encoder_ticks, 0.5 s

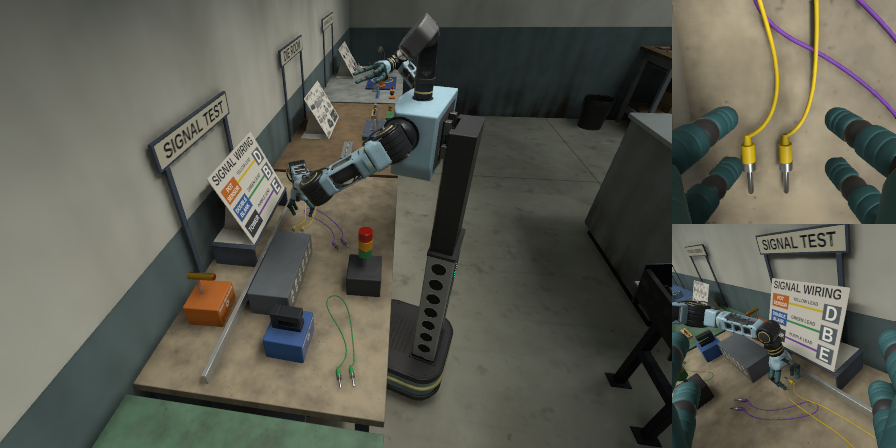R joints -4 60 44 100 -43 90 -128, 398 -368 542, 37 91 -16, 89 -40 -21, 112, tips 19 -66 131, 19 66 131, -19 66 131, -19 -66 131. L joints 54 25 -78 76 62 -72 65, 504 86 78, 4 -12 -99, -97 -26 -1, 52, tips 19 33 131, 19 -36 131, -19 -36 131, -19 36 131. Torso joints 892. Base. Camera -228 1213 973, 37 -72 -59, -90 -44 -3
2003,2729,2552,3189,1560,3073,594,112,19,-66,131,19,66,131,-19,66,131,-19,-66,131,2662,2329,1166,2908,2751,1231,2784,52,19,33,131,19,-36,131,-19,-36,131,-19,36,131,892,0,0,2048

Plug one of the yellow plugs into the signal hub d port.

2004,2729,2551,3188,1561,3073,593,112,19,-66,131,19,66,131,-19,66,131,-19,-66,131,2656,2311,1165,2869,2752,1243,2764,28,19,21,131,19,-24,130,-19,-24,130,-19,24,130,892,0,0,2048
